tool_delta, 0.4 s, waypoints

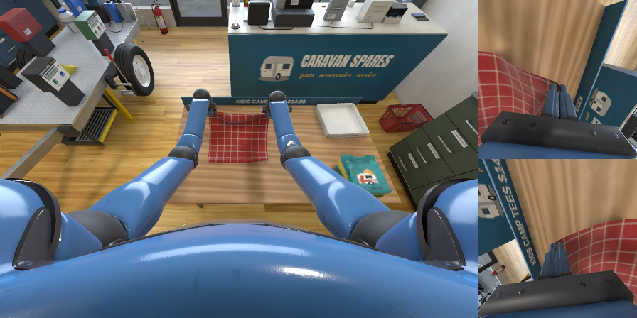R 172 708 676, 0 89 45, 0 45 -89, 2. L -164 695 675, 0 89 45, 0 -45 89, 6. Base. Head 0 62. Camera 873, 0 88 47, 100 0 0

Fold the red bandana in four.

R502470508512500501498 L501529508488500500494 B500500500
